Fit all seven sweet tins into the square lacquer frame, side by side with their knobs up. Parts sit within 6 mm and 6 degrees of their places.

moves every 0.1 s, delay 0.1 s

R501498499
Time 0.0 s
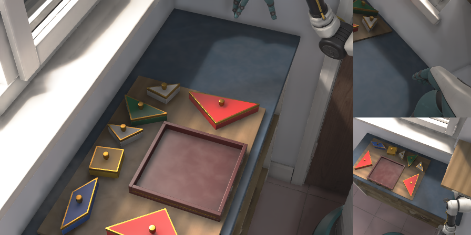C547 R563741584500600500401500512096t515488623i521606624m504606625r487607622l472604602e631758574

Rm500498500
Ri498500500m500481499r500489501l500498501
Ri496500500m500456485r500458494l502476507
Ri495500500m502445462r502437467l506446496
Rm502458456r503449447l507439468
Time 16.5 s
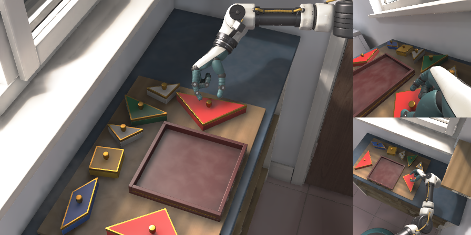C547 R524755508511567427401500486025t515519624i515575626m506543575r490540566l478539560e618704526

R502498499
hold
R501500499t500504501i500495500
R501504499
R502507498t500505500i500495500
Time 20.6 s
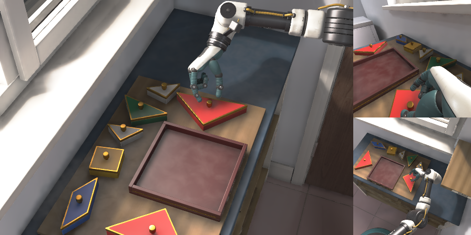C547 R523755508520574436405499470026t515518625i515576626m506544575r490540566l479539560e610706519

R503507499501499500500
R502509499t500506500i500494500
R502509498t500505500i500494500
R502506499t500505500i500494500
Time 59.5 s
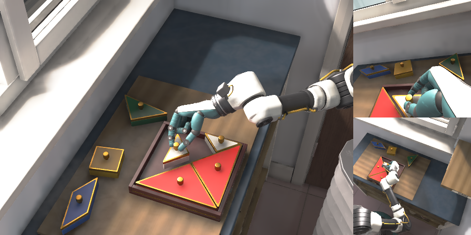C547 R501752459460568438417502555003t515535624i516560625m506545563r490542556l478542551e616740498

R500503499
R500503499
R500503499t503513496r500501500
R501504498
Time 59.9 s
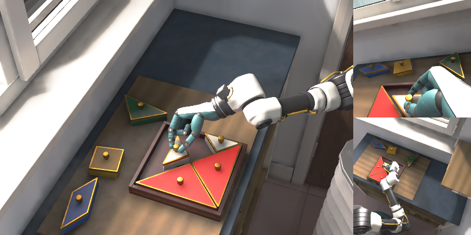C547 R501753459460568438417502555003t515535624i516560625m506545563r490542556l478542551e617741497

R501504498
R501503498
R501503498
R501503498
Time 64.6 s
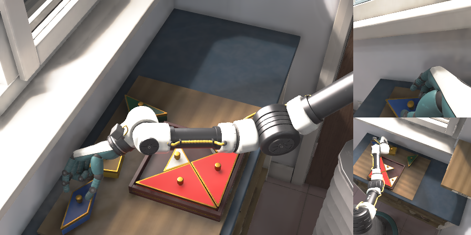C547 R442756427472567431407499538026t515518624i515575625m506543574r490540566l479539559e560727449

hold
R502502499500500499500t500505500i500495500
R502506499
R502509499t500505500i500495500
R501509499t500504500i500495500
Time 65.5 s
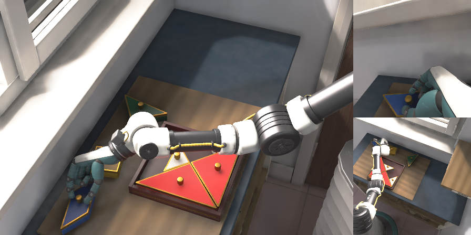C547 R442761427472567431407500538013t515526624i515566625m506543574r490540566l479539559e560727449

Rt500504500i501495500
Rt500504500i501495500
Rt500504500i501495500
Rt500504500i500495500
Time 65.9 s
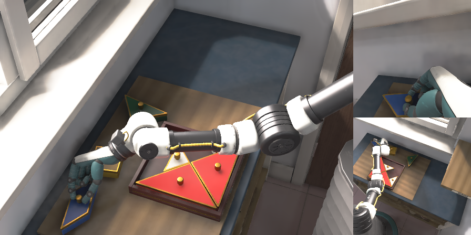C547 R442761427472567431407500538006t515531624i516560626m506543574r490540566l479539559e559727449

Rt500501500i500498500
Rt500505498i501494498r500500499
Rt501510497i502489496m500500497r500500497l500500498
Rt501513496i502487495l501500497
R502497499t501513496m500500497r500500497
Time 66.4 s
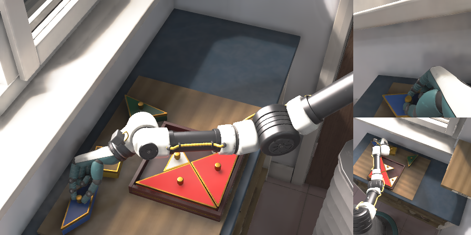C547 R442761427472567431407500538003t515532624i516558626m507544572r490540564l479539558e559727449

R502493500t501514496m500500497r500500497l501501497
R502487500m500500497r500500497
R506477503500501500500i502488496m500500497r500500497l500500498
R513470507500503500500m500500497r500500497l500500498
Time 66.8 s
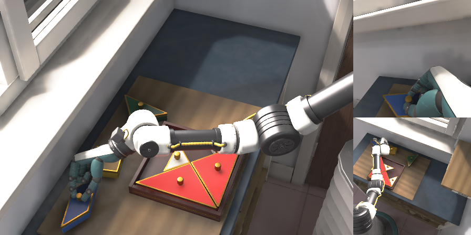C547 R442758427472567431407500538003t515533624i516558625m507544569r490540561l479540555e560728449

R524467514500506500500
R533468519500508500500i502487495m500500497r500501498l500501498
R539474523500509500500
R542482525500509500500m500500497
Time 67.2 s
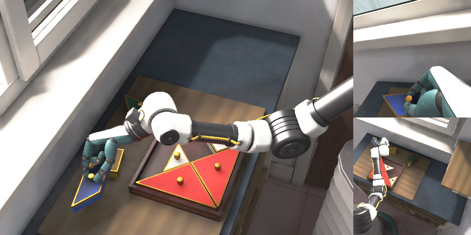C547 R453746434466567434411500546003t515533624i516558626m507544565r490540558l479540552e568735453

R543491526500509500500t502513496m500501498r499501499l500501499
R543496526500508500500
R543501525500506500500
R542504525500503500500r500501499
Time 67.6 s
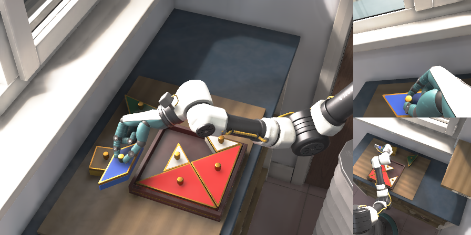C547 R470743445457567439418500557003t515533624i516558625m507545563r490541557l478541551e583744462

R540510525
R536513522500500500500
R527511516
R517506510
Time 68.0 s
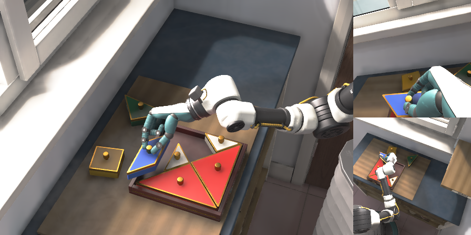C547 R486748455456567440419500559003t515533624i516558625m507545563r490542556l478541551e600747478

R508502504
hold
hold
hold
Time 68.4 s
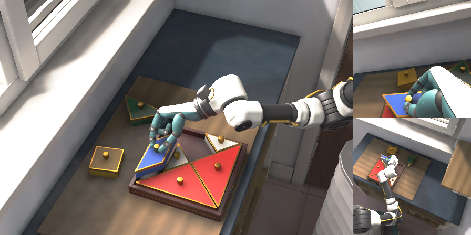C547 R489749457456567440419500559003t515533624i516558625m507545563r490542556l478541551e605746484

hold
R500500499499501499500
R499502499498502499500
R500503499498502499500
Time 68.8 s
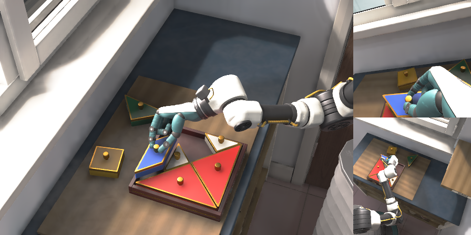C547 R488750457456567440420502560003t515533624i516558625m507545563r490542556l478541551e605746484

R500503499
R501503499
R501503499
R501504499
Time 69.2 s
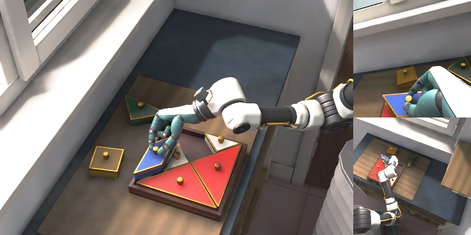C547 R488752457456566439421503561003t515533624i516558625m507545563r490542556l478541551e605747483

R501504499
R501504499
R501503499
R501503499
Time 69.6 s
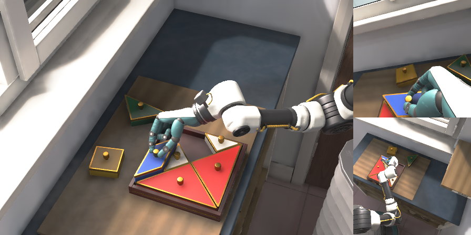C547 R488754456456566439420503561003t515533624i516558625m507545563r490542556l478541551e606747482

R501503499
R501503499t503513496r500501499
R501503499
R501504499
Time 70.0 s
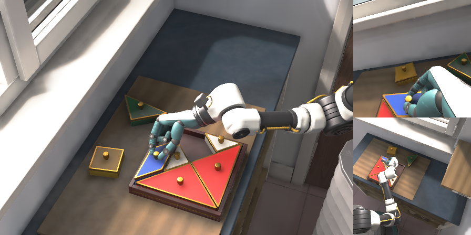C547 R488756456456566439420503561003t515533624i516558625m507545563r490542556l478541551e606748481

R501504499
R501504499
R501503499
hold
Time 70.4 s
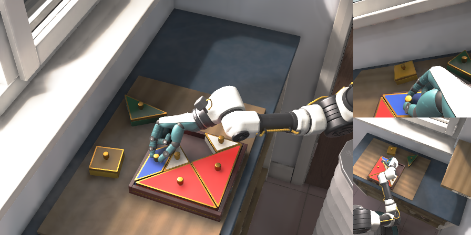C547 R488759456456566439421503561003t516533624i516558625m507545563r490543556l478541551e607748480

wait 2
R500499499t501507498i500494498
R500498499t500501500i500499500
Rt500498500i500502500
R501498499t500496500i500504500
R501495499t500490500i499512500m500500502r500499502l500499502
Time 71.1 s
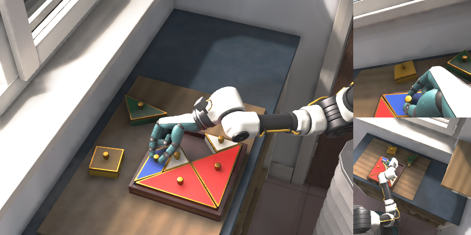C547 R488759456456566439420503561006t515531625i516560626m507545563r490543556l478541551e607748480

R500491500t500486500i499517500m500499505r500498506l501497503
R498485506500498500500t500490500i500512500m500499504r500499504l500498505
R496480514500495500500i500506500m500499507r500499503l500499503
R492482529501491500500t500499500m500500506r500499505l500500502
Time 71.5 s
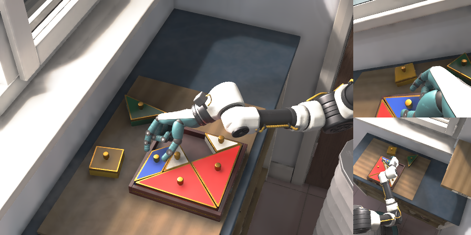C547 R488755458457566439419503559026t515518625i516575626m507544567r490541560l478539555e606747483

R489488541501488501500m499500506l501500502
R488493547500486501500r500500504
R488496546500486500500l500500502
R487498545501487500500l500500502
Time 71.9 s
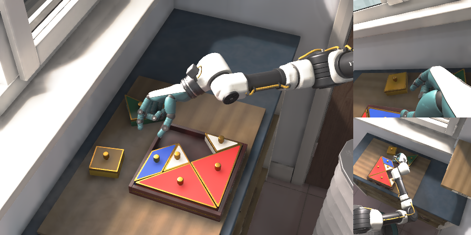C547 R484751475468567432410502544027t515518625i515576626m506543574r490540565l479539557e602731507

R488500543501487501500
R489502541500488501500
R489504538500488501500
R490507535501489500500
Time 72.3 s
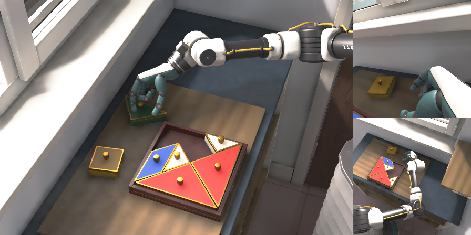C547 R479752493480567428404501527027t515518625i515576626m506543574r490540566l479539559e594717516

R492508530501490500500
R495507522500492501500
R497504514500494501500
R499501506
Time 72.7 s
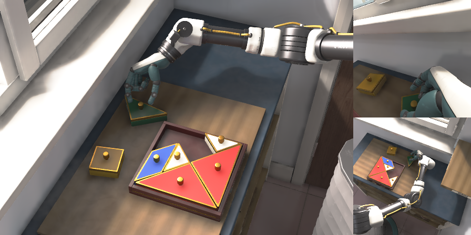C547 R475756505490566426401500514027t515518625i515576626m506543574r490540566l479539559e582714511

hold
hold
hold
R502498499
R502499499t500506500i500494500
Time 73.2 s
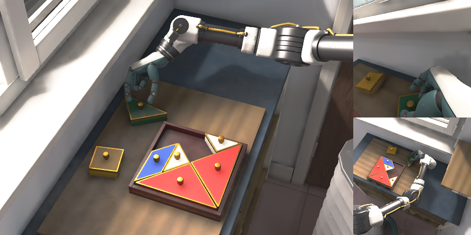C547 R475756506491567426401500512027t515518625i515576626m506543574r490540566l479539559e578714510

R502502499
R502506499i500494500
R502508498t500505500i500494500
R502508498t500504500i500494500
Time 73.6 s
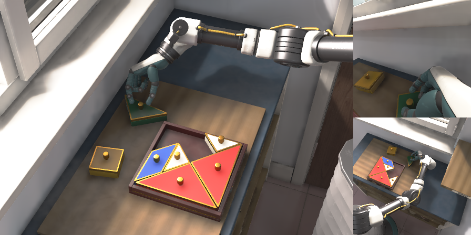C547 R475759506491567426401500513018t515523625i516570626m506543574r490540566l479539559e578714509

R502505499t500505500i500494500
R502502500t500505500i500493500
R501500499t500505500i500493500
Rt499505500i500493500
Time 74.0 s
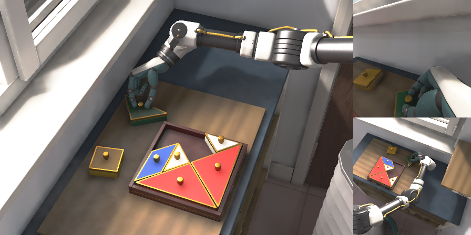C547 R475761507491567426401500513008t516529625i516562626m506543574r490540566l479539559e577715508

Rt499505500i500493500
Rt500502499i501496499
Rt501507498i502492497m500500499
Rt501512496i502488495m501500497r500500497l501501498
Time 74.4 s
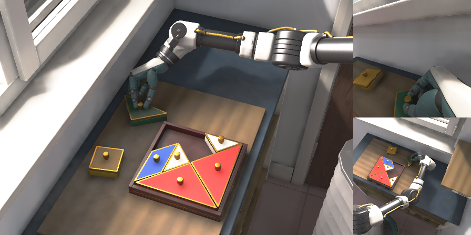C547 R475762506491567426401500513005t515531625i516558627m506544574r490540566l479539559e576715507

Rt501514496i502486495
R502497499i502487495m500500497r500500497l501500497
R503496499t501514496i502486495m500500497r500500497l500500498
Rm500500497l500500498
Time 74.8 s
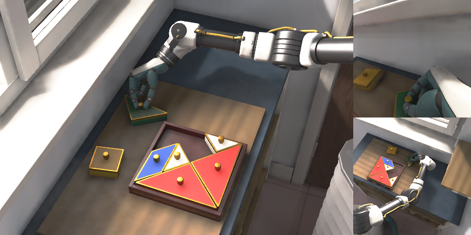C547 R475762506491567426401500513003t515532624i516557626m506544571r490540563l479540556e576715507

Rm500500497r500500497l500500498
hold
Rm500500497r500500497l500501498
hold
R502493499501502500500m500500497r500501498l500501498
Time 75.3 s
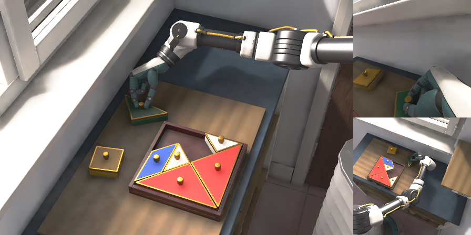C547 R475761506491567426401500513003t515532625i516557626m506544567r491540559l479540553e577715508

R504488497501504500500
R506481496500508500500m500501497r499501499l500501498
R508475494500512500500
R510472493500515500500
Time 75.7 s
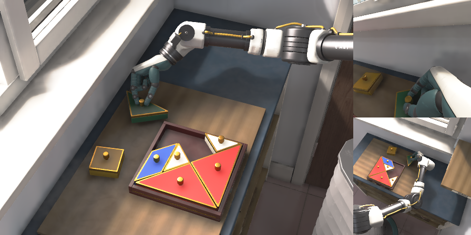C547 R476757506485567428402500521004t515532625i516557626m506545564r490541557l478541551e583715512

R510472491500515500500t502515495r500501499
R509473491499515500500
R508478490499515500500t503514496r500502499
R508484490499515500500
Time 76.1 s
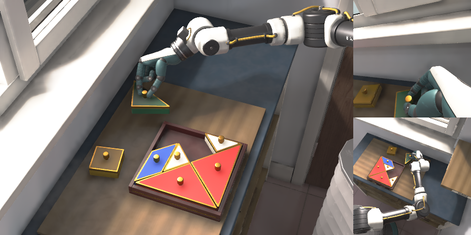C547 R479746503470568433409500541004t515532624i516557626m507545563r490542556l478542551e597708523

R508489490499516500500
R508493490500517500500
R509496489500518500500
R510497489500519501500
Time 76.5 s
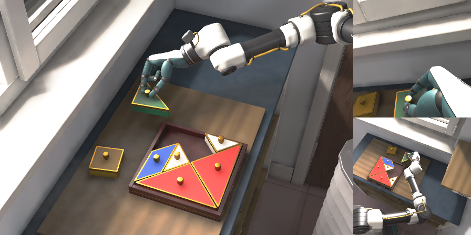C547 R482743499456568442421501561004t516532624i516557626m507545563r490543556l478542551e603706525

R510498489500519501500
R509498489500519501500
R509497489499519500500
R509498488499520500500
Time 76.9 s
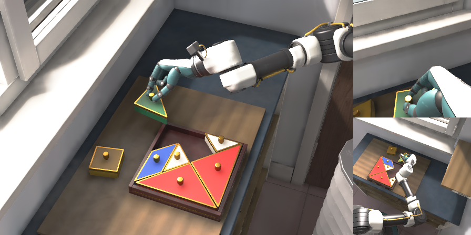C547 R485743496441568456441500581004t516532624i516557626m507545563r490543556l478542551e606718519

R509498488500520500500
R508499488500520500500
R508499488501519500500
R508499488501519499500
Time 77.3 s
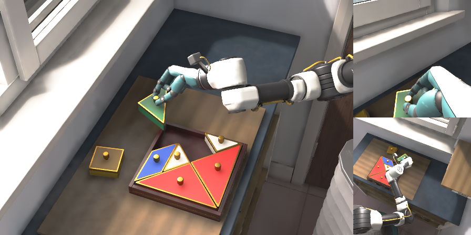C547 R488743492430567475466501594004t516532624i516557626m507545563r490543556l478542551e605737501

R508499488500519499500
R508499488500520500500
R508499488500520500500
R508498488500519500500
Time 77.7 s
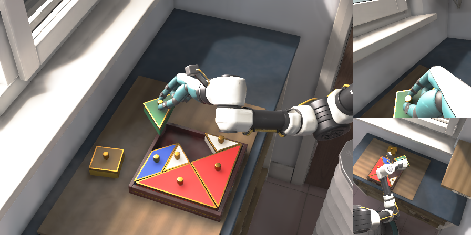C547 R492743488427568495494501600004t516532624i516557626m507545563r490543556l478542551e599747477

R508498488500519500500
R508498488500520500500
R508498488501520500500
R508498488501520500500
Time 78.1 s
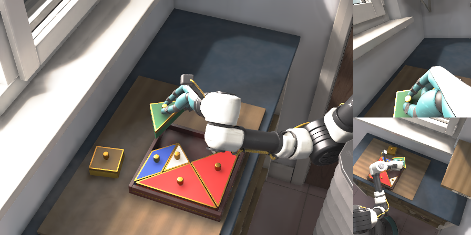C547 R495743484428568516522501597004t516532624i516557626m507545563r490543556l478542551e594749459

R507498489500519500500
R507500489500519500500
R508504489500519500500
R507510490499519500500
